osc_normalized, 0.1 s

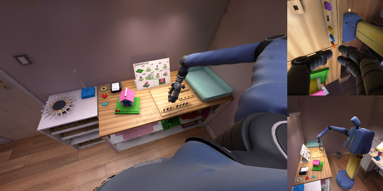R 582 -484 143, -30 45 -84, -89 19 42, 12, tips 0 -18 176, 15 17 178, -15 17 178. Base. Head -22 50. Camera 128 -39 910, 59 -24 -77, -37 -93 0

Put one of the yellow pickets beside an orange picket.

[-0.038, -0.154, -0.035, -0.002, -0.001, -0.164, 0.84, 0.000, 0.000, 0.000, 0.000, 0.000, 0.000, 0.000, 0.000, 0.000, 0.000, 0.000, 0.000, 0.000, 0.000]
